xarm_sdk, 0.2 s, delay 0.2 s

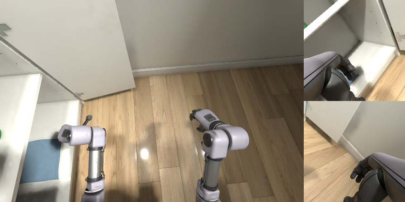R 350 -222 354, 0 0 -100, 94 34 0, 40, tips 15 19 124, 23 74 125, 5 74 125, -13 74 122, -34 75 109. L 335 382 297, 0 7 -100, -26 -96 -7, 48, tips 15 -16 124, 23 -78 125, 5 -79 125, -14 -79 122, -35 -79 109. Base. Camera 216 -2 1020, 36 -1 -93, -4 -100 0
right.set_servo_cartesian([349.5, -221.6, 353.6, -179.9, 0.1, 110.1])
right.set_gripper_position(357)
right.move_thumb(15.4, 19.0, 124.2)
right.move_index(22.9, 74.2, 125.4)
right.move_middle(5.0, 74.4, 125.2)
right.move_ring(-13.2, 74.4, 121.8)
right.move_little(-34.0, 75.2, 109.2)
left.set_servo_cartesian([335.0, 382.2, 297.3, -176.1, 1.0, -15.0])
left.set_gripper_position(424)
left.move_thumb(15.1, -15.5, 124.1)
left.move_index(23.3, -78.2, 125.3)
left.move_middle(5.0, -78.5, 125.5)
left.move_ring(-13.6, -78.9, 121.9)
left.move_little(-34.8, -79.3, 109.4)
base.move(0.0, 0.0, 0.0)

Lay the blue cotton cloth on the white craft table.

right.set_servo_cartesian([349.9, -221.7, 353.7, -179.9, 0.1, 110.1])
right.set_gripper_position(361)
right.move_thumb(15.5, 18.9, 124.2)
right.move_index(23.2, 74.1, 125.8)
right.move_middle(5.0, 74.4, 125.9)
right.move_ring(-13.6, 74.3, 121.8)
right.move_little(-34.4, 75.0, 109.2)
left.set_servo_cartesian([333.7, 410.7, 287.3, -175.3, 0.4, 2.4])
left.set_gripper_position(426)
left.move_thumb(15.0, -14.7, 124.4)
left.move_index(23.5, -78.3, 125.8)
left.move_middle(5.0, -78.7, 125.5)
left.move_ring(-14.1, -78.7, 121.9)
left.move_little(-35.2, -79.9, 109.1)
base.move(-0.1, 0.0, 0.0)
